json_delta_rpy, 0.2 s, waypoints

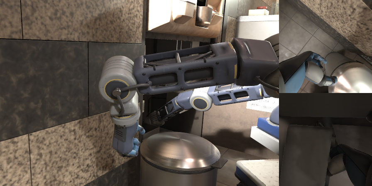R 734 -703 141, 12 -66 -74, 99 10 8, 13, tips 14 22 104, 14 57 105, 5 38 52, -9 36 47. L 807 61 431, -57 -67 -48, -44 -24 87, 31, tips 12 -9 104, 12 -70 105, 5 -37 62, -9 -34 55. Camera 885 635 680, -14 -97 -20, -99 14 3

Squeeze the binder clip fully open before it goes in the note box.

{"right": {"position": {"x": 2.3, "y": 2.2, "z": -5.4}, "rotation": {"roll": 0.2, "pitch": 0.5, "yaw": 0.5}, "grip": 0.01, "thumb": {"thumb_x": 1.2, "thumb_y": 18.2, "thumb_z": -5.3}, "index": {"index_x": 1.9, "index_y": -15.8, "index_z": -4.5}, "middle": {"middle_x": 0.0, "middle_y": 0.0, "middle_z": -0.1}, "ring": {"ring_x": 0.0, "ring_y": -0.4, "ring_z": 0.3}}, "left": {"position": {"x": 0.0, "y": 0.2, "z": -0.2}, "rotation": {"roll": 0.1, "pitch": -0.1, "yaw": 0.1}, "thumb": {"thumb_x": 0.0, "thumb_y": 0.3, "thumb_z": -0.1}, "index": {"index_x": 0.0, "index_y": -0.3, "index_z": -0.1}, "middle": {"middle_x": 0.0, "middle_y": -0.2, "middle_z": -0.4}, "ring": {"ring_x": 0.0, "ring_y": 0.6, "ring_z": -0.8}}}
